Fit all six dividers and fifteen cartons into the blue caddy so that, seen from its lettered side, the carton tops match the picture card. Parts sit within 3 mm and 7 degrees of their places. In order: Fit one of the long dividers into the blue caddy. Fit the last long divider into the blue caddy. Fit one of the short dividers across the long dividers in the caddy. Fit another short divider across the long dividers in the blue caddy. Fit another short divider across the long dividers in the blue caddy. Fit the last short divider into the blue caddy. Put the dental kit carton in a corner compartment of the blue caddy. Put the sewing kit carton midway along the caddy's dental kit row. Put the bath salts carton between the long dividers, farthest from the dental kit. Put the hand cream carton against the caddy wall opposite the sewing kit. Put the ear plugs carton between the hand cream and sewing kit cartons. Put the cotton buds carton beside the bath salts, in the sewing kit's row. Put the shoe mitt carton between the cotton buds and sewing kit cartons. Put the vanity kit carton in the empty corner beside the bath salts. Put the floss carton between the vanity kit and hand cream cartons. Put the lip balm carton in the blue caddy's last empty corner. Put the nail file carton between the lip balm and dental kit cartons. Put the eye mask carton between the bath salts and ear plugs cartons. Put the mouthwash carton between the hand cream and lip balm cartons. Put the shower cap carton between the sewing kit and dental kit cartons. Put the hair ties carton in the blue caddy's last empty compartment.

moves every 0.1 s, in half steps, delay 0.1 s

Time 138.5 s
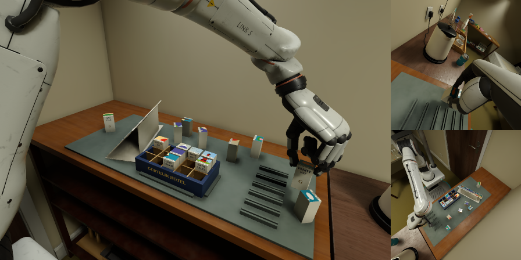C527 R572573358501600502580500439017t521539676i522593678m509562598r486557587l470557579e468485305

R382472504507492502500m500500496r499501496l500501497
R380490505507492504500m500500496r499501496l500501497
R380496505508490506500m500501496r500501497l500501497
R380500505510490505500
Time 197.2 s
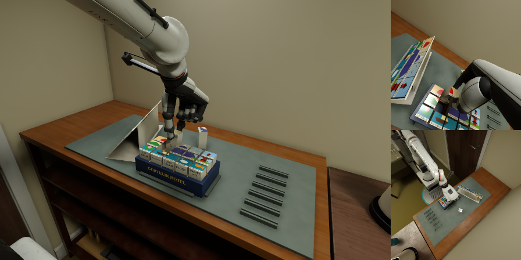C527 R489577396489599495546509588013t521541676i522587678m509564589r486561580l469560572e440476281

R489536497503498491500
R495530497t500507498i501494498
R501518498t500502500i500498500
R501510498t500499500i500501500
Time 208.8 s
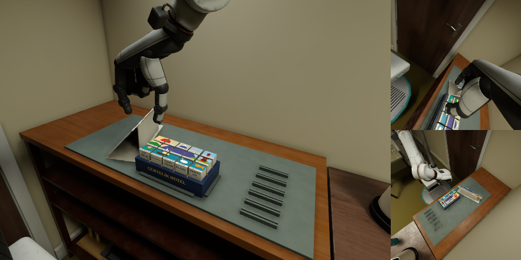C527 R471549367499600501411499545044t521522677i521612678m509562605r486557594l470556584e438476278

done
